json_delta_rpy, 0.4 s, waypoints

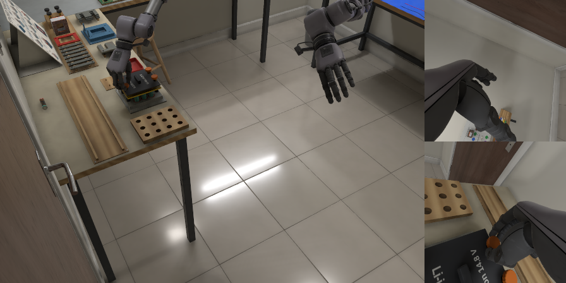R 350 -447 901, -1 1 -100, 100 -8 -1, 19, tips 15 30 124, 22 65 125, 5 64 125, -12 41 57, -27 39 52. L 480 332 1119, 34 53 -78, -92 2 -39, 96, tips 15 12 123, 26 -105 124, 5 -106 125, -16 -106 122, -40 -102 103. Base. Camera 1427 305 1778, -68 -25 -69, -32 95 -2

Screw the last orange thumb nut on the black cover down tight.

{"right": {"position": {"x": 1.6, "y": 1.0, "z": -0.1}, "rotation": {"roll": -0.6, "pitch": -0.2, "yaw": -45.4}, "grip": 0.05, "thumb": {"thumb_x": 1.7, "thumb_y": 7.1, "thumb_z": -2.0}, "index": {"index_x": 0.0, "index_y": -5.1, "index_z": -1.4}, "middle": {"middle_x": 0.0, "middle_y": -4.2, "middle_z": -1.5}, "ring": {"ring_x": 0.0, "ring_y": 1.0, "ring_z": -1.0}, "little": {"little_x": 0.0, "little_y": 1.0, "little_z": -1.0}}, "left": {"position": {"x": -0.3, "y": -0.2, "z": -0.3}}, "base": {"forward": 0.1, "left": 0.0, "turn_left": 0.0}}
